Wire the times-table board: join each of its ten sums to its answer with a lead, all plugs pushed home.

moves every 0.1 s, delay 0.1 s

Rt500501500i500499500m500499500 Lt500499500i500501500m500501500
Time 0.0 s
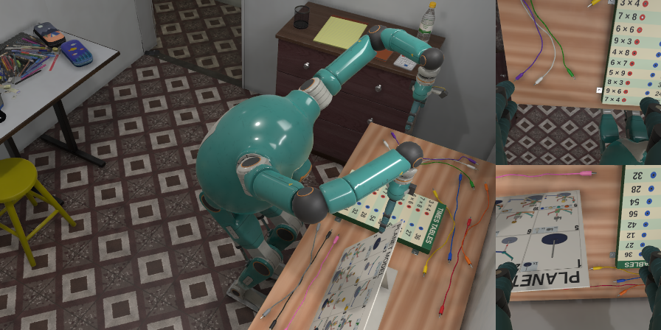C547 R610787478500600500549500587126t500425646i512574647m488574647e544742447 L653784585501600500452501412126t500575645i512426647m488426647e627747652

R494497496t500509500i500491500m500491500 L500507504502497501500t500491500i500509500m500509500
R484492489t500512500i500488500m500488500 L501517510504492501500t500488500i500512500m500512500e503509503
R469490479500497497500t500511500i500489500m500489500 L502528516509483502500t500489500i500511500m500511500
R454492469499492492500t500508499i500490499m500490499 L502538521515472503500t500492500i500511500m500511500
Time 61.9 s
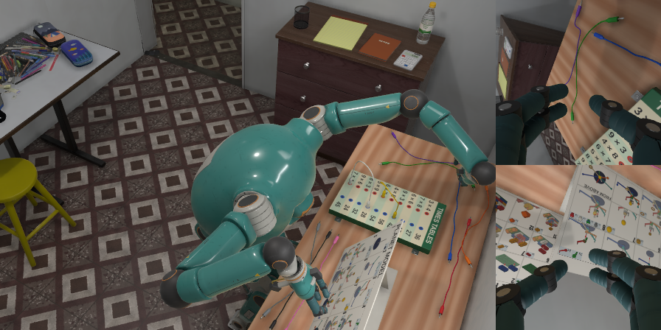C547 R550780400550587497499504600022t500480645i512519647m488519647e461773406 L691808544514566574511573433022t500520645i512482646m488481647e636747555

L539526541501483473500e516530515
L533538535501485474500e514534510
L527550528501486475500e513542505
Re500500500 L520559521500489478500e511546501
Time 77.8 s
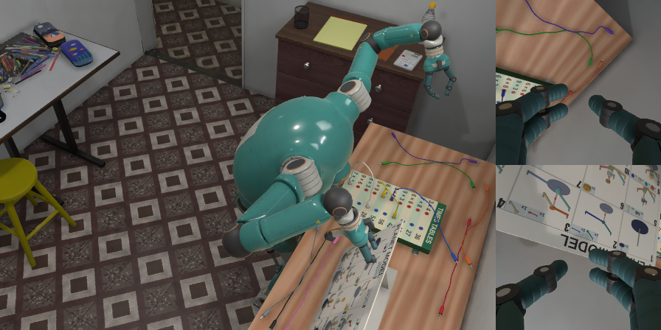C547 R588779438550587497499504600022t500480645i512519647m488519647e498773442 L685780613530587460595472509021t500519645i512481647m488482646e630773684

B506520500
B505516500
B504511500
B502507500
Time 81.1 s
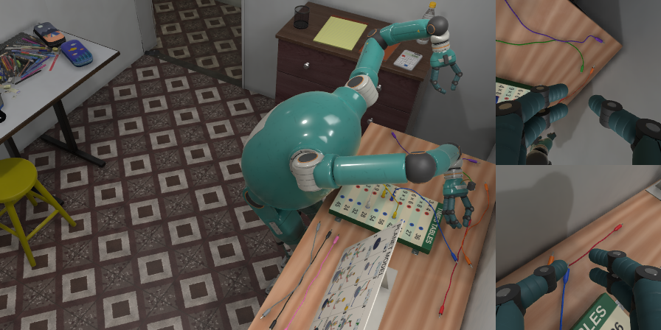C547 R679825494510560421410472468022t500480645i512519647m488519647e628755493 L692780619530587460595471509021t500519645i512481647m488482646e639774692

R505547500495494510500
R502529499498497504500
R501512499
R500504500
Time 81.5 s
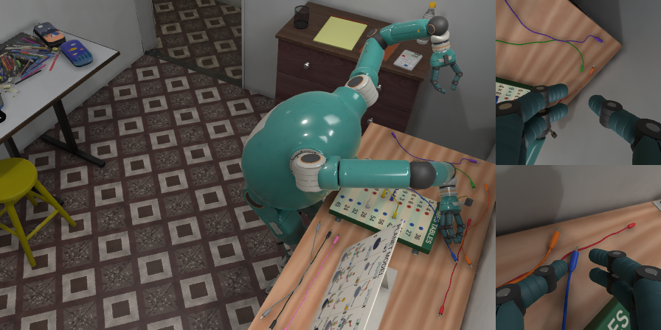C547 R682846494507554416420453464022t500480645i512519647m488519647e634772501 L692779619530587460595471509021t500519645i512481647m488482646e638774692

hold
hold
R500503493t500504500i500496500m500496500
R500507488t500505499i500495499m500495499
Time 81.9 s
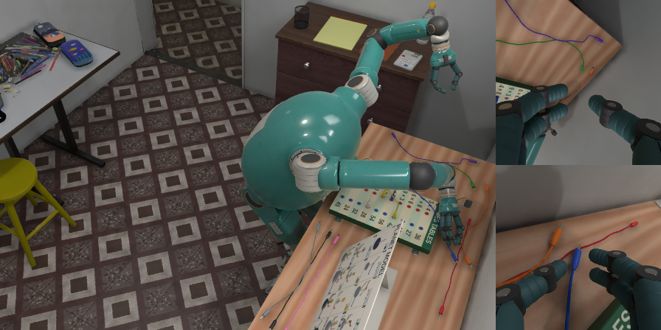C547 R682847494507554416420453463022t500480645i512519647m488519647e634772501 L692779619530587460595471509021t500519645i512481647m488482646e638774692

R500509487t500503500i500497500m500497500
R500508489t500505498i500495498m500495498
R500508492t500500501i500501500m500501500
R501507495500500499500i500501500m500501500
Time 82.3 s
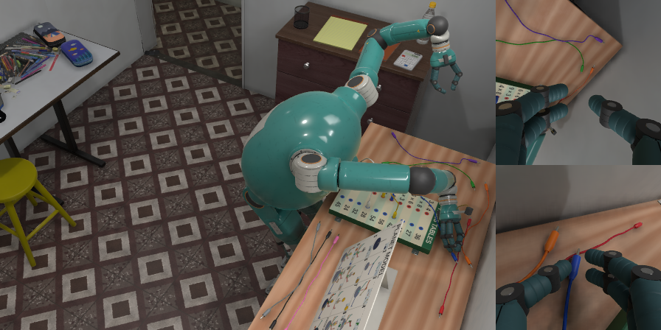C547 R682850488507554416420453463012t500485645i512514646m488514646e633774498 L692779619530587460595471509021t500519645i512481647m488482646e638774692

R501504497t500498501
R500502499
hold
hold
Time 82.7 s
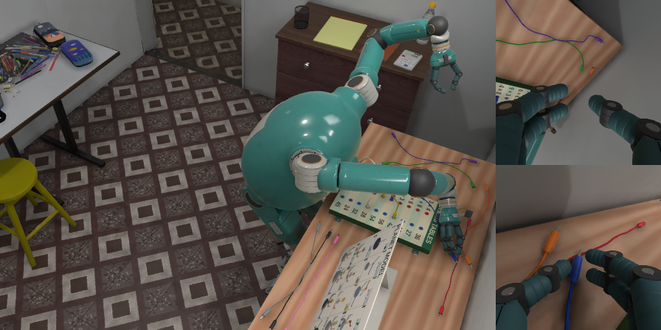C547 R682852487507554416419454463015t500484646i512515646m488515646e633776497 L692779619530587460595471509021t500519645i512481647m488482646e638774692

hold
R500502501
R500503501
R500504500
R500505499
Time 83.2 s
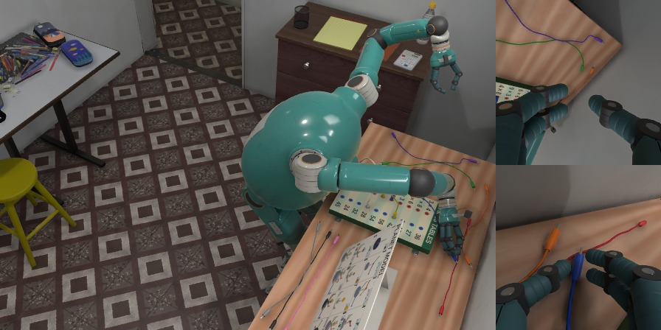C547 R682853487507554416419454463015t500484646i512515646m488515646e634776497 L692779619530587460595471509021t500519645i512481647m488482646e638774692

R500505500
R499499500
R499498499t500498501
R500499499
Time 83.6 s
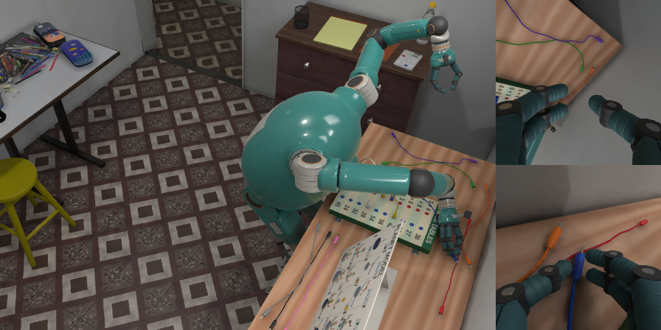C547 R682853487508554416419454463014t500484645i512515646m488515646e634777497 L692780619530587460595471509021t500519645i512481647m488482646e638774692

hold
hold
hold
R500503500t500505500i500496500m500496500
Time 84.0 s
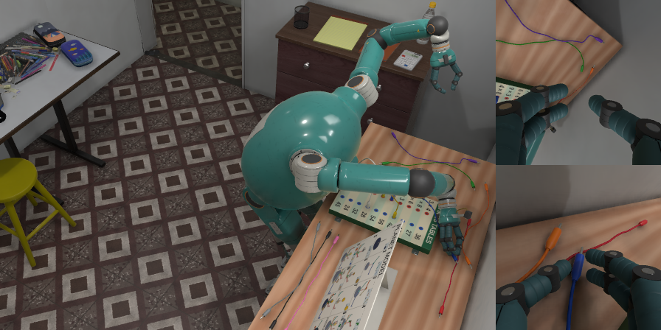C547 R682853487507554416419454463015t500484646i512515646m488515646e634777497 L692779619530587460595471509021t500519645i512481647m488482646e638774692

R500506500
R499507500t500505500i500496500m500496500
R499506499t500504500i500495500m500495500
R499506499501500501500t500498501m500500501
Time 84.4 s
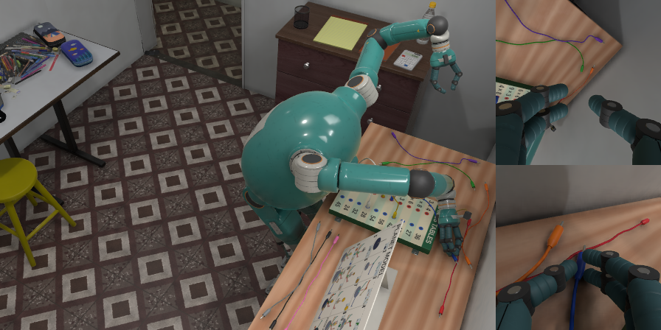C547 R682854487508553416419454463004t500491645i512512646m488513647e634778497 L692779620530587460595471509021t500519645i512481647m488482646e638774692

Ri500495500
Ri500495500m500500499
Rt500498501i500500499m500497499
Rt500504499i500497498m500492497
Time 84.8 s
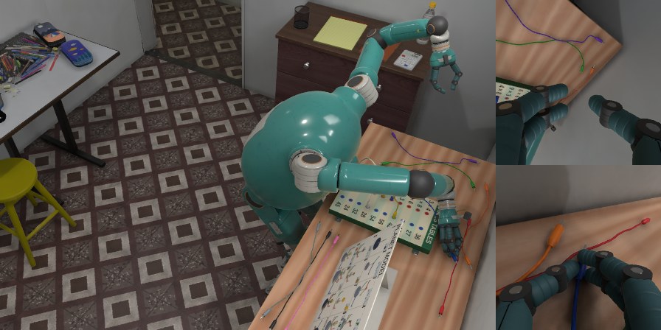C547 R682855487507554416419454463001t500492644i512506647m488514647e634778497 L692779620530587460595471509021t500519645i512481647m488482646e638774692

Rt500510496i500493496m500488496
Rt500513493i500490495m500484494
Rt500511494
R499502500t500513493i500491496m500481492
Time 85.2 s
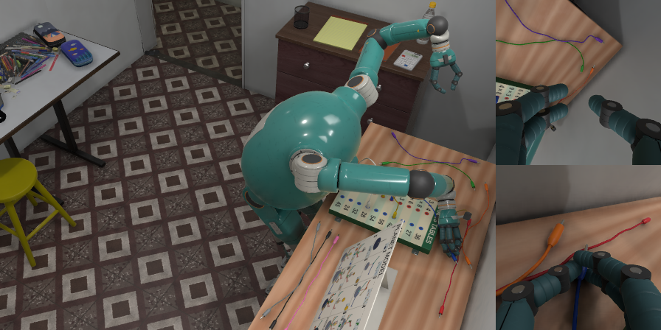C547 R682855487507554416419454463000t500496643i512503644m488513647e634778497 L692780620530587460595471509021t500519645i512481647m488482646e638774692

R500490500t500516491i500489494m500478490
R500473500502501499500i500489494
R498452499508502496500t500514492i500491496m500481492
R495440499515503494500t500509496i500496499m500486495e479447468
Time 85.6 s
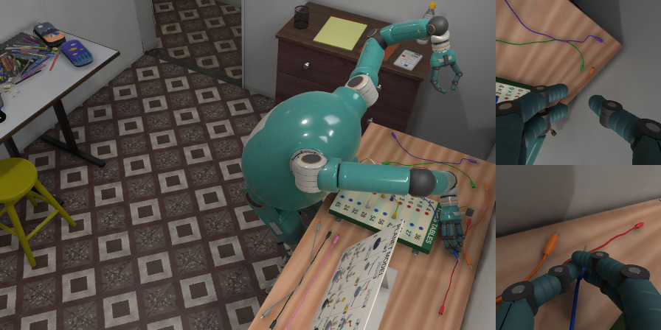C547 R682847487507556418419455462000t500495643i512501643m488512647e633774496 L692780619530587460595472509021t500519645i512481647m488482646e638774692

R492435499521505492500t500506498i500498500m500488496e471446462
R487437500524506491500t500508496i500496498m500486494e463453457
R479443500527507491500t500512494i500494497m500485493e456463452
R472451500527508492500t500514492i500492495m500483492e453472454
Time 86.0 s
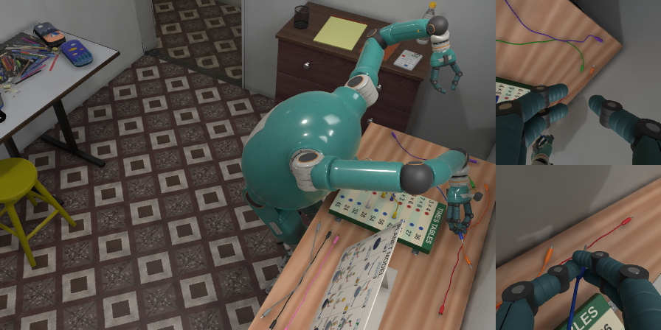C547 R677820488511579439411480458000t500494644i512502644m488512647e621752479 L692780619530587459595471509021t500519645i512481647m488482646e638774692

R474467501521507494500t500516491i500491495m500482492
R481484501513505497500t500518489i500489494m500480490
R491495501506502500500t500515491i500492495m500482491
Rt500510495i500496498m500486494
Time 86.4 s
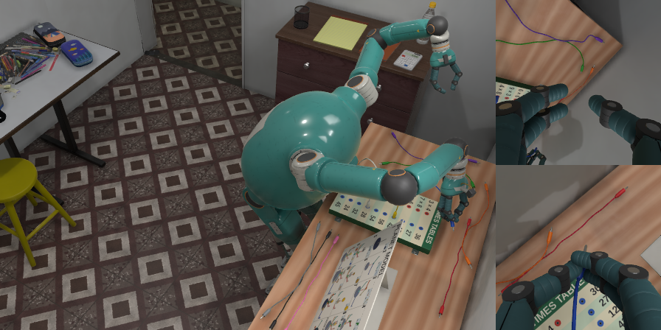C547 R667808489514591462407499463000t500495643i512501643m488512647e604744464 L692779619530587460595471509021t500519645i512481647m488482646e638773692

Rt500505498i500499500m500489496
hold
R500500499t500506497
Rt500507497
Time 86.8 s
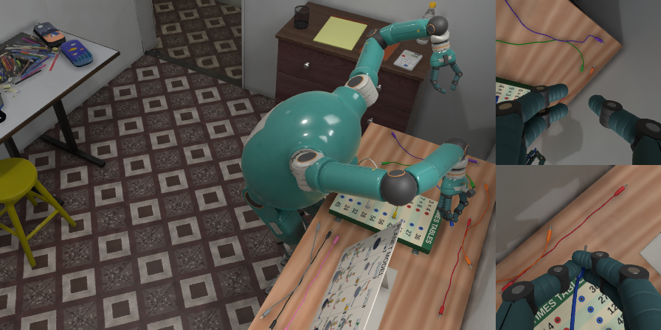C547 R667808489514592462407498463000t500494644i512502644m488512647e603744463 L692779619530587460595471509021t500519645i512481647m488482646e638773692

B496500500
B485500500
B469500500
B456499500
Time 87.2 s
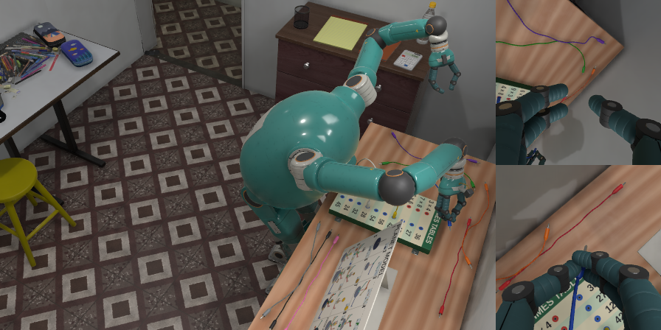C547 R664809490513592463407498463000t500494644i512502644m488512647e601744464 L689780621529587460596472509021t500519645i512481647m488482646e636773693

B448499500
B446499500
B452500500
B463500500
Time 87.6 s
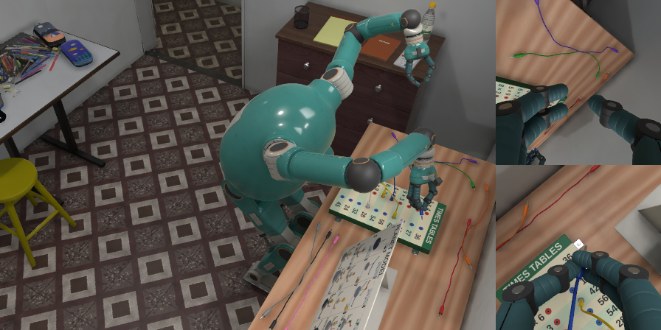C547 R643808502514592462407498463000t500494644i512502644m488512647e582744474 L668779632530587460595471509021t500519645i512481647m488482646e617773703

B477500500
hold
hold
hold
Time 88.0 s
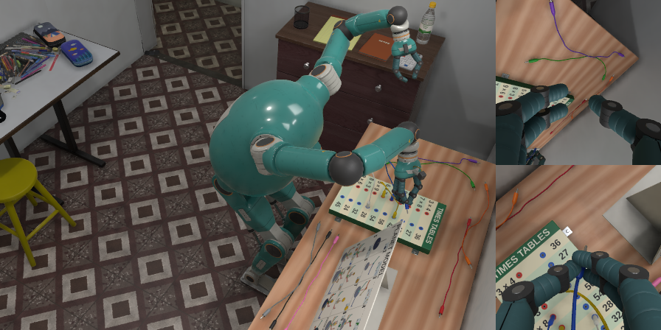C547 R636808506514592462407499463000t500494644i512502644m488512647e572743480 L660779636530586459595471509021t500519645i512481647m488482646e607773709

hold
hold
hold
hold
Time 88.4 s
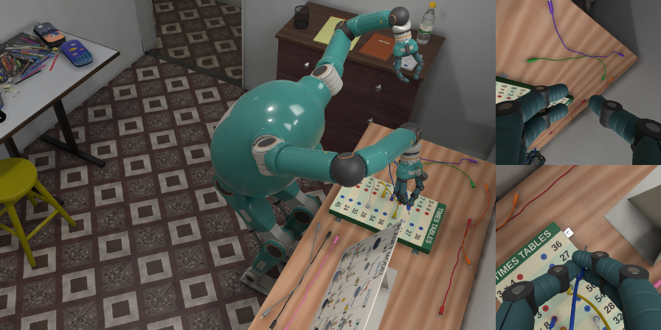C547 R636808505514592462407498463000t500494644i512502644m488512647e573744480 L661779636530587460595471509021t500519645i512481647m488482646e608773708

hold
R489496501506502499500
R476492502513505497500
R460492502522508496500
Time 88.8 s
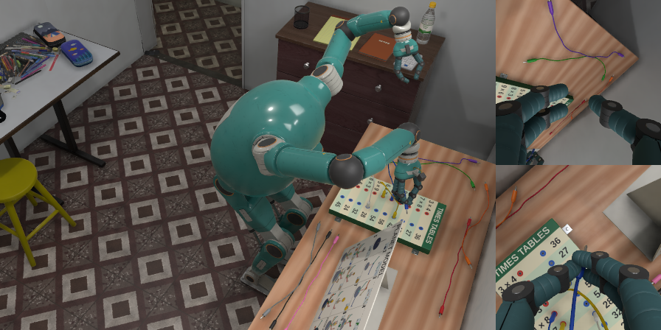C547 R633807506514594468406502465000t500494644i512502644m488512647e571743478 L662780636530587460595472509021t500519645i512481647m488482646e608773708

R447497503529510496500t500509496i500496498m500488495e437510457
R441504503531511497500t500511495i500495498m500486494e427517459
R442513504532511498500t500513493i500493496m500484493e423524466
R450528504531510500500t500515492i500491496m500482492
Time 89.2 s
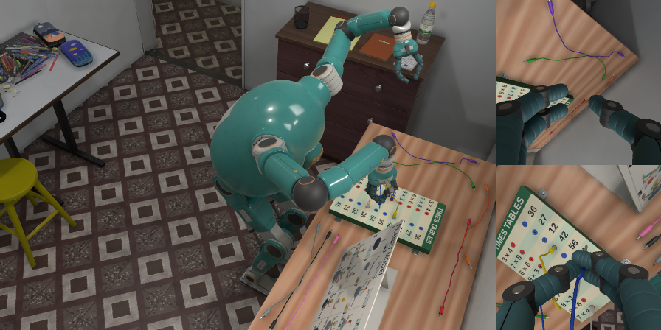C547 R610807509518598506403519484000t500495644i512501644m488512647e545748461 L661780636529587460595472509021t500519645i512481647m488482646e608773708

R461542505529510501500t500517491i500490495m500480491
R482548516526508502500t500519489i500489494m500478490
R503547530522506502500
R518539543514504502500t500516491i500490495m500480491e540512498
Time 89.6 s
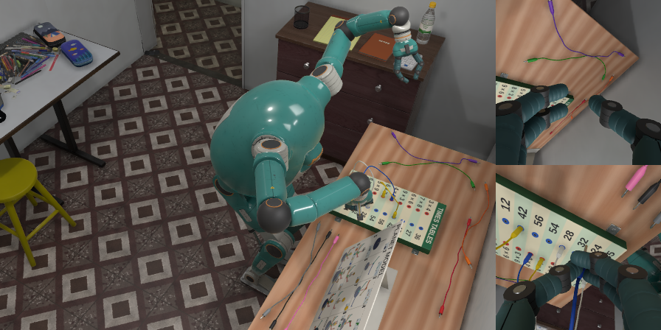C547 R598822513521590539402521504000t500496644i512500644m488512647e522760453 L661779636530587460595471509021t500519645i512481647m488482646e608773708

R524529549507502501500t500518489i500489494m500478489e557507504
R521517540503501500500e549503507
R513510525
R506504511
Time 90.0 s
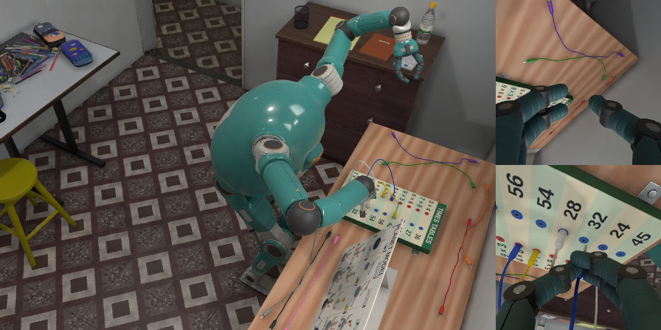C547 R607836533521583551402518511000t500496643i512500644m488511647e542764454 L662779636530587460595471509021t500519645i512481647m488482646e608773708

R502501503t500513493i500493497m500482492
Rt500507497i500498499m500487495
Rt500506497m500488495
Ri500498499
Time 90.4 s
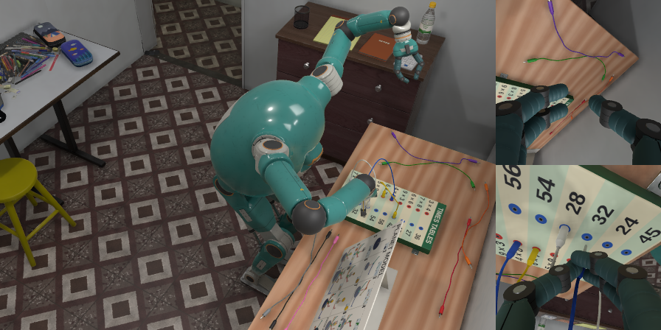C547 R608837535521583551402518511000t500495644i512501644m488512647e546765455 L661779636530587460595471509021t500519645i512481647m488482646e608773708

hold
hold
R501500499
hold
hold
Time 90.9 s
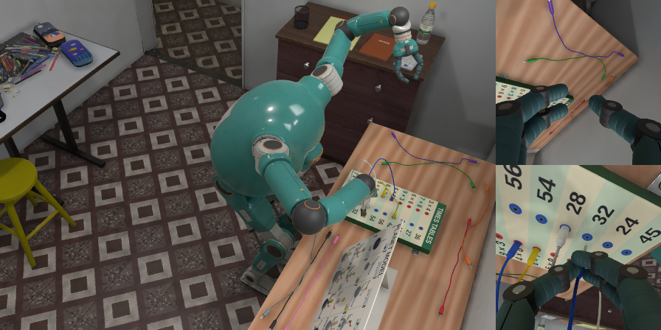C547 R608837535522583551402519511000t500495644i512501644m488512647e545765455 L661779636530587460595471509021t500519645i512481647m488482646e608773708

hold
R498503500498500498500
R497506500496500496500
R498506501497500497500
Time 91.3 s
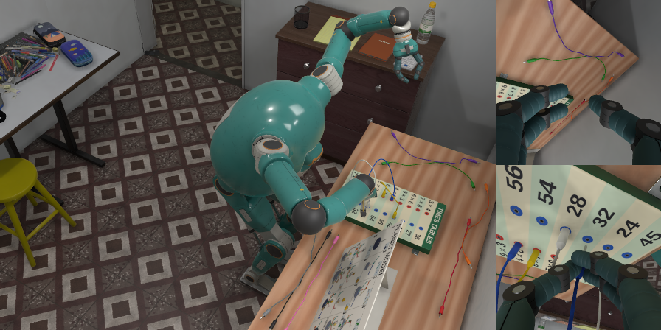C547 R608838534523584549403521510000t500495644i512501644m488512647e545765455 L661779636530587460595471509021t500519645i512481647m488482646e608773708

R500506501498500498500
R500506502
R500506503500500500500
R500505502
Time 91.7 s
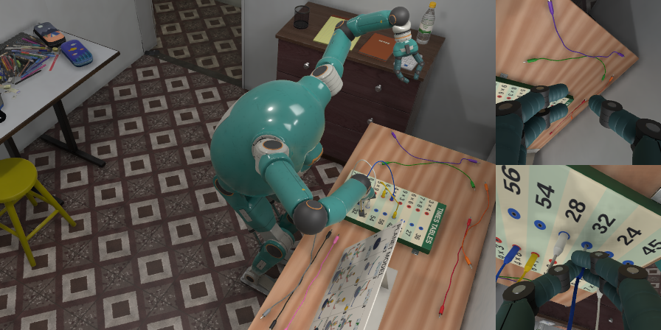C547 R608840535525585547403524510000t500495644i512501644m488512647e546765455 L661779636530587460595471509021t500519645i512481647m488482646e608773708

R500504500
R500503500
hold
hold
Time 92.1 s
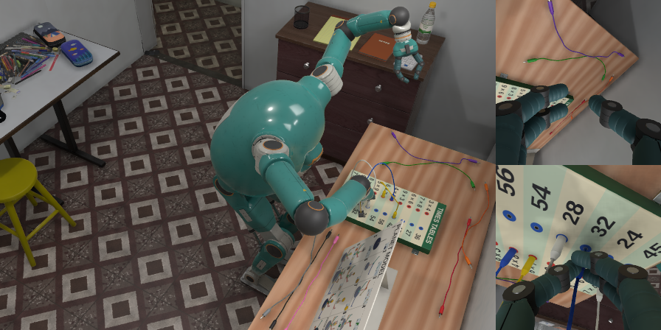C547 R608842535525585547403523510000t500495644i512501644m488511647e547766455 L661779636530587460595471509021t500519645i512481647m488482646e608773708

hold
R499504499
R499508499500500501500
R497511498499500502500
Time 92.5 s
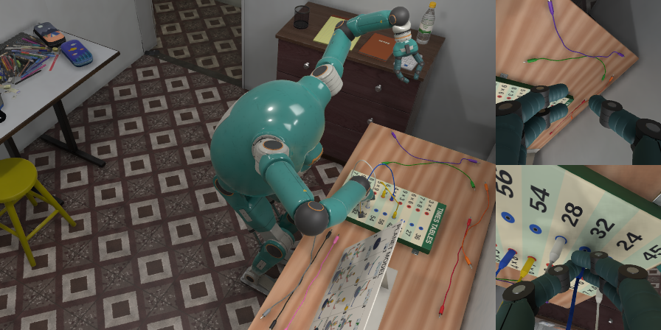C547 R607843535525585547403523510000t500494644i512501644m488511647e547766455 L661779636530587460595471509021t500519645i512481647m488482646e608773708

R495512498499500503500t500509496i500496498m500487495
R494513497499500503500t500512494i500495497m500486494
R495513496498500503500t500515492i500493496m500485494e504502501
Rt500518491i500492496m500485494e505499502
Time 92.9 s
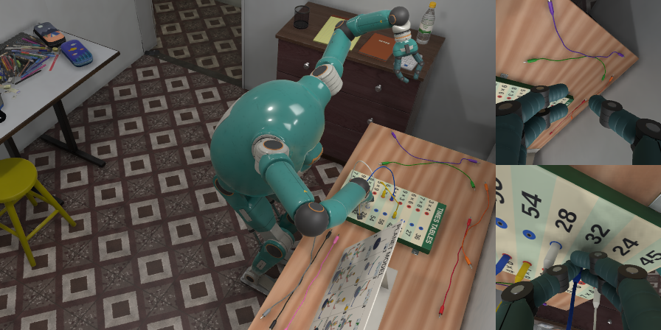C547 R606845535524585547403522510000t500493644i512500644m488508646e548767455 L661780636530587460595471509021t500519645i512481647m488482646e608773708

R497511497t500519489i500491495m500484493
Rt500521488i500489494m500483492
hold
R500501500t500517490i500490495m500489495
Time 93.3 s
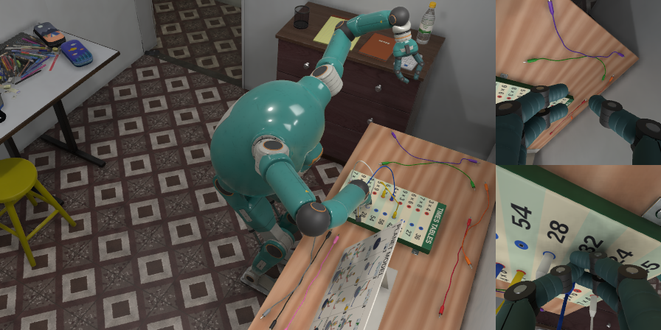C547 R605848534522586546402520510000t500498643i512500643m488502644e549767455 L661780636530587460595471509021t500519645i512481647m488482646e608774708

Rt500515491m500490495
Rt500516491m500489495
Rt500517490m500489494
Ri500489495m500488494
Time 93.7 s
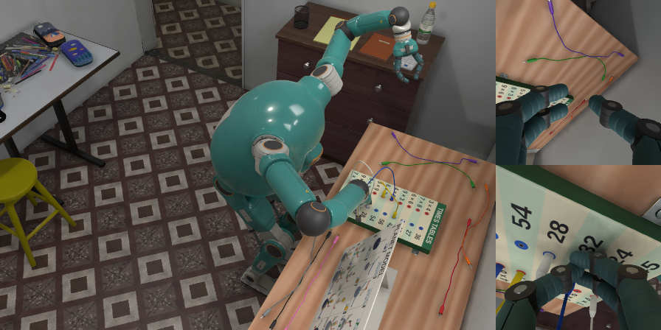C547 R605848534522586545402520510000t500498643i512500643m488502644e549767455 L661779636530587460595471509021t500519645i512481647m488482646e608774708

Rt500514493i500492497m500491496
Rt500508495i500497499m500495498
Rt500502498i500501501m500500501
R500500500t500497501i500505503m500504502
Ri500505503
Ri500505502
